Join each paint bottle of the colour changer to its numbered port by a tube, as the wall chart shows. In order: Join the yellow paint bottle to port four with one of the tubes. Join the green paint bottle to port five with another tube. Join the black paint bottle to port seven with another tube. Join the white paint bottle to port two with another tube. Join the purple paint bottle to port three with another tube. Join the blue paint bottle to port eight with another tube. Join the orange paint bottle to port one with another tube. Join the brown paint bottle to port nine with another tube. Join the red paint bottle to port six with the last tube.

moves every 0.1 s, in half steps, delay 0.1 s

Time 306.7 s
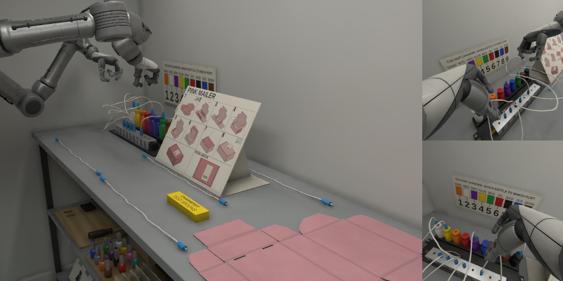C516 R433565672482591537583494555011t517531622i518570624m507547580r489543571e431500555 L390565717523589462403516479011t517468622i518430623m507453580r489457572e302586698

R467510403488500496500 L434508493507498493500
R466508400488500496500 L433508491507498493500e452534481
R464506400490500497500 L431506488507500491500e454532479
R466506400490500497500 L433506489507500491500
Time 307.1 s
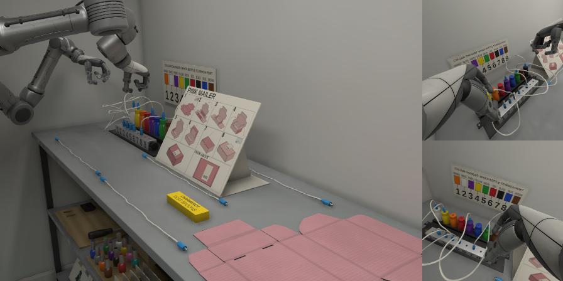C516 R427567652485594531584495555011t517531622i518570624m507547580r489543571e431495540 L376567716529590467405523479011t517468622i518430623m507453580r489457572e291594695

R466508400488500496500 L433508489507500493500
R466510400488498496500 L433508491507498493500
R465510402488498496500 L433508491507498493500
R468508409490500497500 L439506489507500493500
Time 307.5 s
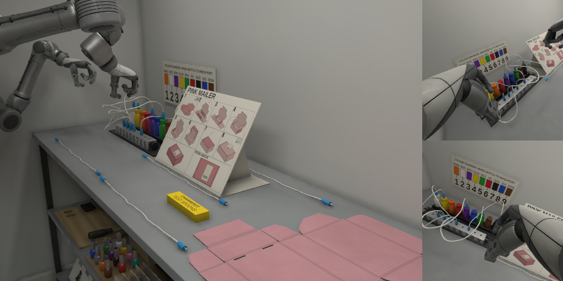C516 R420569631488596525583496555011t517531622i518570624m507547580r489543571e429492525 L363569714535590473407530479011t517468622i518430623m507453580r489457572e279599690

R478504440 L461504492
R491502477496500501500 L484500498500500498500e497504492
L500500502
hold
